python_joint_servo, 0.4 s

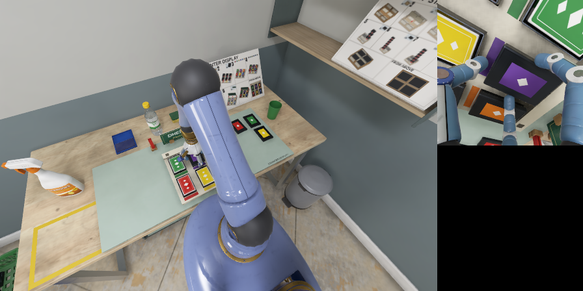R joints -5 36 -6 118 6 26 -6, 462 -2 51, 0 -1 -100, 100 0 0, 74, tips 0 -42 147, 41 22 147, -42 23 147. Torso joints 545. Base. Camera 5 116 780, 52 -28 -81, -47 -88 0
arm.servo_j([-0.093, 0.625, -0.107, 2.065, 0.113, 0.453, -0.096])
arm.gripper.move(0.074)
arm.move_thumb(0.000, -0.042, 0.147)
arm.move_index(0.041, 0.022, 0.147)
arm.move_middle(-0.042, 0.023, 0.147)
torso.move(0.545)
base.move(0.000, 0.000, 0.000)

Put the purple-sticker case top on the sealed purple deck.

arm.servo_j([-0.084, 0.630, -0.099, 2.067, 0.118, 0.442, -0.104])
arm.gripper.move(0.072)
arm.move_thumb(0.000, -0.044, 0.147)
arm.move_index(0.039, 0.022, 0.147)
arm.move_middle(-0.039, 0.023, 0.147)
